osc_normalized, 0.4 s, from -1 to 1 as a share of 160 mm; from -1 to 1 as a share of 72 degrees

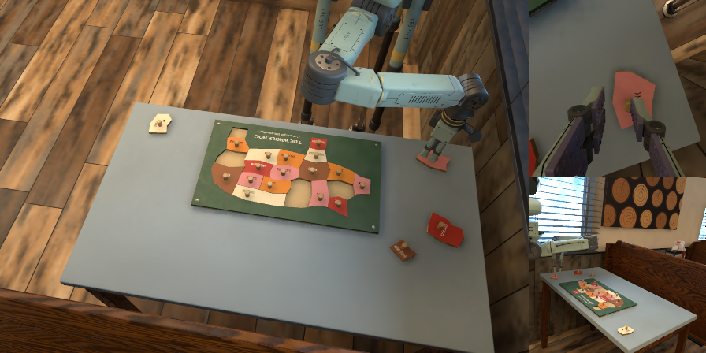R 501 233 70, 0 -1 -100, -89 45 0, 28. Base. Camera 1260 -143 1069, -51 -8 -86, -16 99 0

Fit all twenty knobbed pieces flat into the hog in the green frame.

[-0.035, 0.109, -0.047, 0.000, 0.000, 0.000, 0.53, 0.000, 0.000, 0.000]
